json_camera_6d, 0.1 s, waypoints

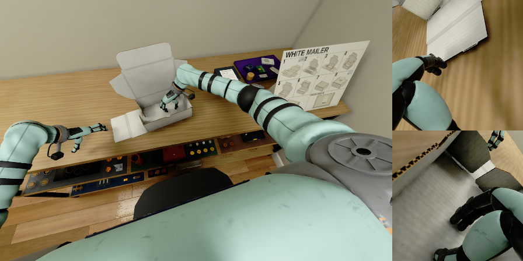R -132 -113 684, -1 47 88, -94 29 -17, 36, tips 13 14 104, 18 62 105, 4 63 105. L -464 45 583, -19 50 85, -57 65 -51, 81, tips 13 31 89, 18 -110 90, 3 -110 91. Base. Head -17 58. Camera 1417, 2 -47 -88
{"right": {"position": [-0.132, -0.113, 0.684], "rotation": [0.332, 0.837, -0.435, -0.943, 0.288, -0.166], "gripper": 0.036, "thumb": [0.013, 0.014, 0.104], "index": [0.018, 0.062, 0.105], "middle": [0.004, 0.063, 0.105]}, "left": {"position": [-0.464, 0.045, 0.583], "rotation": [0.801, 0.576, -0.160, -0.568, 0.648, -0.508], "gripper": 0.081, "thumb": [0.013, 0.031, 0.089], "index": [0.018, -0.110, 0.090], "middle": [0.003, -0.110, 0.091]}, "base": [0.000, 0.000, 0.000], "head": [-0.302, 1.020]}

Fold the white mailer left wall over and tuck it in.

{"right": {"position": [-0.130, -0.109, 0.691], "rotation": [0.333, 0.836, -0.436, -0.943, 0.296, -0.154], "gripper": 0.038, "thumb": [0.013, 0.015, 0.104], "index": [0.017, 0.067, 0.106], "middle": [0.004, 0.065, 0.106]}, "left": {"position": [-0.464, 0.045, 0.584], "rotation": [0.806, 0.571, -0.155, -0.560, 0.652, -0.511], "gripper": 0.081, "thumb": [0.013, 0.031, 0.089], "index": [0.018, -0.110, 0.090], "middle": [0.003, -0.110, 0.092]}, "base": [0.000, 0.000, 0.000], "head": [-0.302, 1.020]}
